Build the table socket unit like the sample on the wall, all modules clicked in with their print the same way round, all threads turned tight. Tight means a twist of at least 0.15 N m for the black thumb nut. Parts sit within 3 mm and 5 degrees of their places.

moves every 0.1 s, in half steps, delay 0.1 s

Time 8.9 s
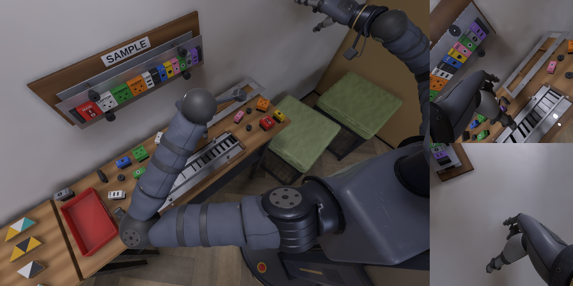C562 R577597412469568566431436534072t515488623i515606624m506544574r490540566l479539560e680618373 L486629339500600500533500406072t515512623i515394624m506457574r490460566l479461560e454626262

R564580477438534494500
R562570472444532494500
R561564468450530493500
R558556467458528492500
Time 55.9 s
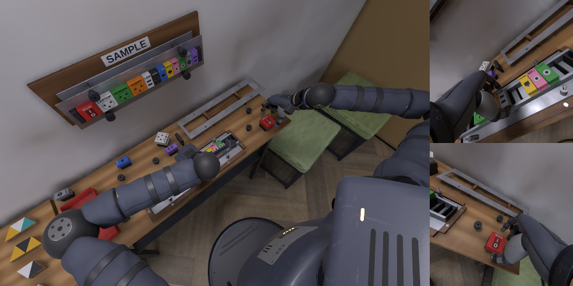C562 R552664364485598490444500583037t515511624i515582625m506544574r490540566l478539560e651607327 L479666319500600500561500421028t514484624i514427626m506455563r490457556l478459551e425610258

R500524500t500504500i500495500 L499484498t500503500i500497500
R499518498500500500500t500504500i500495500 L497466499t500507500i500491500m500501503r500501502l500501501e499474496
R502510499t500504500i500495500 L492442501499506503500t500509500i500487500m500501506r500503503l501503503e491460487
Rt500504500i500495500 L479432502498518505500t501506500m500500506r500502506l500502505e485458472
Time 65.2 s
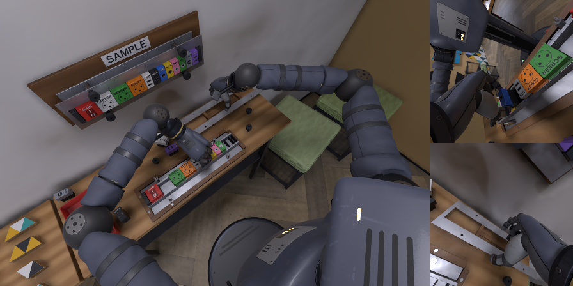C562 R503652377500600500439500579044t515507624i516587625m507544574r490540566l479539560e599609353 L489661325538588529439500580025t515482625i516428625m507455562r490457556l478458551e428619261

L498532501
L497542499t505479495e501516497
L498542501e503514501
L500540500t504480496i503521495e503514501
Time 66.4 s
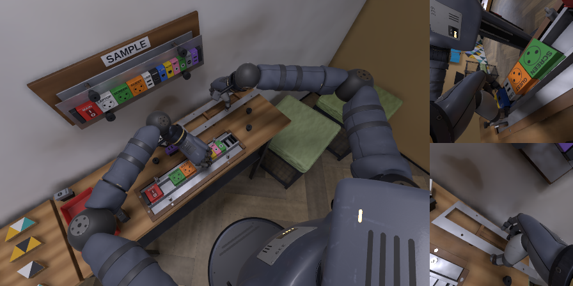C562 R503652377500600500439500579044t515507624i516587625m507544574r490540566l479539560e599609353 L488667325538588529439500579028t511484624i514426625m507455562r490457556l478458551e428622261

R488500490 L500484500t500504500i500497500
R472500478 L498466501500498500500t502511500i501486500m500501505r500502503l500502504
R452502465 L492442497500496500500t503508500i501488500m500501506r500501503l500501503e490464491
R436502450 L478430487500492500500i501492500m500499507r500502506l501502505
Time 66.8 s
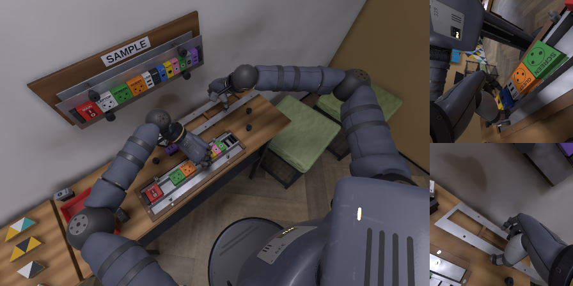C562 R499652374500600500439500579044t515507624i516587625m507544574r490540566l479539560e594609353 L488662325537588530438500578040t513491624i514417625m507456565r490458558l478460553e427618261

R417502434 L441448469499478503500m500500506r500501503l500500503
R400502425e398492492 L405478449497462503500m500501505l500500503
R394502421 L382494438496454501500r500500502l500500502e441490379
R397502422e437496488 L377498436496452501500m500500502e452490375
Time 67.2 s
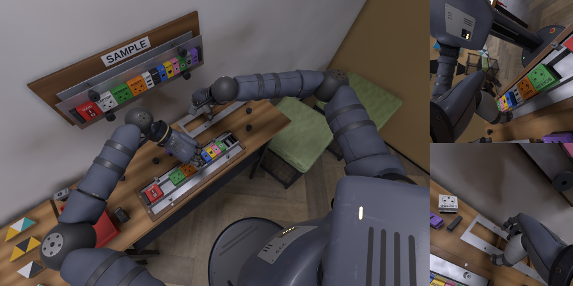C562 R481653360500600500439500579044t515507624i516587625m507544574r490540566l479539560e574608352 L473654318529589535424499565044t514494624i515412625m507457573r490459562l478460557e417614242

R415510434 L379498442494452502500r500500502l501500501e465492383
R436522450 L380502445494452502500r500500502l501500501e477494391
R463532469 L374502452494454502500r500500502
R485530489 L372498457494454502500l500501501
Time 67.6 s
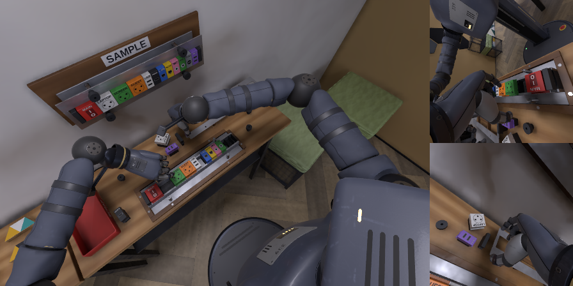C562 R464656348501600500439500579044t515507624i516587625m507544574r490540566l479539560e558610347 L446653306515590540406500534045t514494624i515412625m507456574r490459564l479460559e412613219

R497520499 L372500463494454502500r500501501
L371498470496456501500r500501501e500494449
L367500476496458501500e501492470
L366500481496458501500e501494485
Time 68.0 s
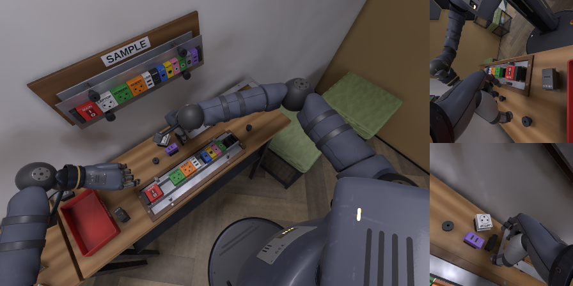C562 R463659347500600500439500579044t515507624i516587625m507544574r490540566l479539560e558611347 L418653298501592540400500501045t514494624i515412625m507456574r490460566l478461559e411612208

L366502485494458500500e501496502
L367500489496458500500
L370500490496460500500
L375502492496462501500
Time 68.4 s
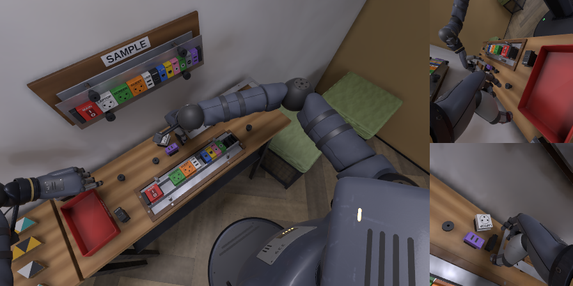C562 R463659347500600500439500579044t515507624i516587625m507544574r490540566l479539560e558611347 L389653295490593535404501471045t514494624i515412625m507456574r490460566l478461559e411612211

L395510495496468501500
L421520496498474501500
L454528498498484501500
L481528501
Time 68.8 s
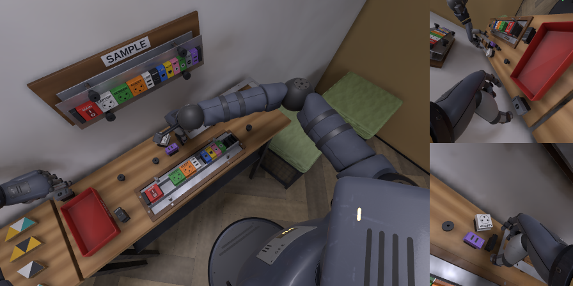C562 R463659347500600500439500579044t515507624i516587625m507544574r490540566l479539560e558611347 L368656293484594530413501451045t514494624i515412625m507456574r490460566l478461559e412613220

L496518501
hold
L501500502
hold
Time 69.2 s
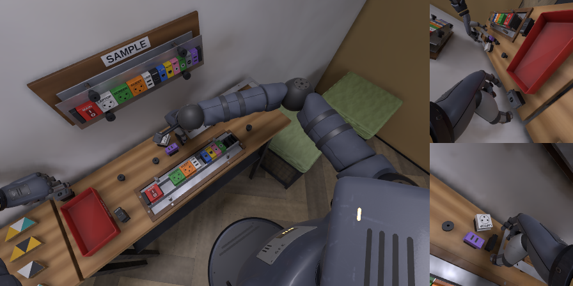C562 R463659347500600500439500579044t515507624i516587625m507544574r490540566l479539560e558611347 L367659293483594530414500450045t514494624i515412625m507456574r490460566l478461559e412614220

hold
R500512500t500505500i499495500
R497522499500502500500t500506500
R497530499i500495500
R498532501t500504500i500495500
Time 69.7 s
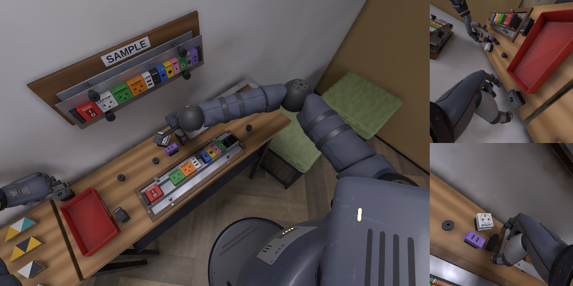C562 R463662347500600500439500580037t515511624i515583625m507544574r490540566l479539560e557613347 L367659293483594530414500450045t514494624i515412625m507456574r490460566l478461559e412614220

R501528502t500504500i500495500
R501520502t500504500i500495500
Rt500504500i500495500
Rt500503500i500495500
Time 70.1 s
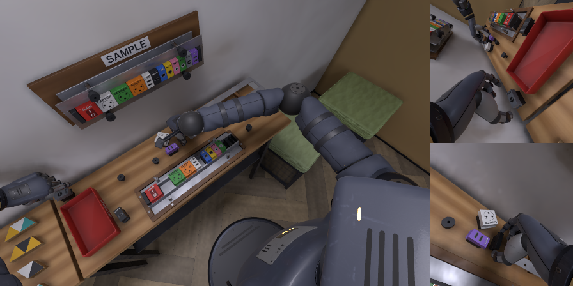C562 R463668347500600500439500580030t515516624i515577625m507544574r490540566l479539560e557616347 L367659293483594530414500450045t514494624i515412625m507456574r490460566l478461559e412614220

Rt500504500i500495500
R502500499t501503500i501497500
Rt501510499i501490498m500500498r500501498l500501498
R500498500t502518497i502483496m500500497r500500497l501500497
R500484500t501520496i502481495m500500497l501500497
